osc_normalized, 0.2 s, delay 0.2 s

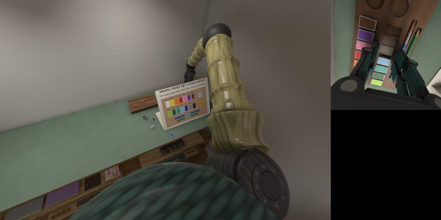R 779 -749 49, -1 0 -100, -98 17 1, 37. Base. Head -33 48. Camera 117 -45 726, 56 -37 -74, -55 -83 0

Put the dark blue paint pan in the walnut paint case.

[-0.102, 0.141, 0.267, 0.004, -0.006, 0.001, 0.21, 0.000, 0.000, 0.000, 0.000, 0.000]
